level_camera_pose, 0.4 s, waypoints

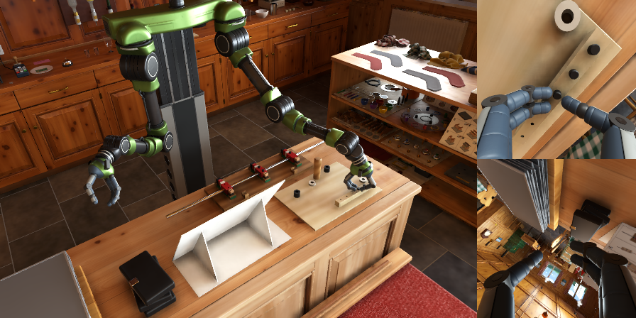R -508 821 947, 16 55 -82, 61 60 52, 41, tips 0 -30 145, 12 29 147, -12 29 147. L 454 1062 1221, 0 100 0, 90 0 -43, 12, tips 0 15 129, 12 -14 131, -12 -14 131. Base. Camera 1967, -3 58 81, 100 6 0
R373705487516555418561560552041t500500500i500500500m500500500 L613765555500600500590500457012t500500500i500500500m500500500 B500500500

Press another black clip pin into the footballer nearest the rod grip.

Rt500500501i500500501m500500501 L613765555500600500590500457000t500495500i500506500m500508500
